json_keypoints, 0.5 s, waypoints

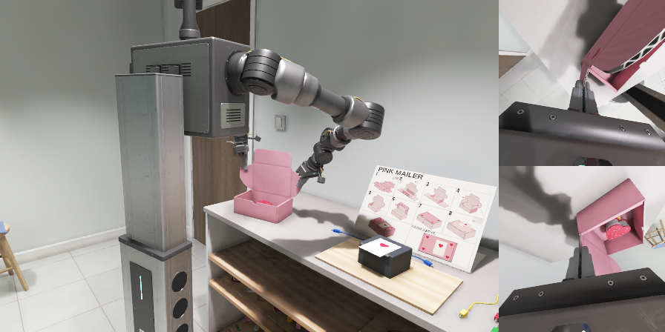R 560 -164 158, 22 55 -80, -93 37 0, 2. L 556 137 197, 8 -16 -98, -89 -46 0, 2. Base. Camera -691 -746 542, 80 55 -22, 57 -82 2
{"right": {"points": [533.6, -230.2, 254.7, 570.6, -167.7, 158.5, 550.0, -159.5, 158.4]}, "left": {"points": [546.5, 155.4, 314.7, 546.6, 131.5, 196.6, 566.1, 141.5, 196.6]}, "base": [0.0, 0.0, 0.000]}

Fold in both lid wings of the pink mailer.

{"right": {"points": [495.2, -207.0, 254.5, 551.8, -161.1, 158.3, 533.9, -145.3, 158.4]}, "left": {"points": [530.2, 141.0, 314.9, 537.2, 118.0, 196.7, 553.0, 135.7, 196.6]}, "base": [-0.1, 0.0, 0.000]}
